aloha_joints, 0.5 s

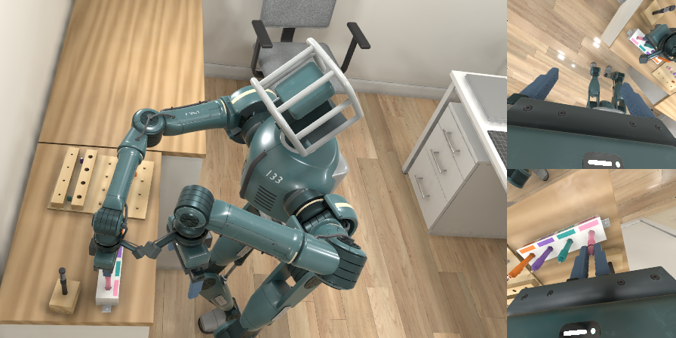R joints 92 2 -101 62 -84 82 87, 533 21 136, 1 0 -100, 48 88 0, 12. L joints 148 39 -125 84 -49 101 -144, 439 253 450, 0 0 -100, 0 -100 0, 110. Torso joints 404. Base. Camera 734 791 1428, -41 -55 -72, -89 42 19
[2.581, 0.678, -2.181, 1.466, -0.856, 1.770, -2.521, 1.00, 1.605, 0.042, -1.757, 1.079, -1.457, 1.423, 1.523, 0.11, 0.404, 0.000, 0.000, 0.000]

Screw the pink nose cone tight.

[2.580, 0.676, -2.180, 1.463, -0.856, 1.772, -2.522, 1.00, 1.628, 0.030, -1.805, 1.062, -1.407, 1.400, 2.709, 0.00, 0.403, 0.000, 0.000, 0.000]
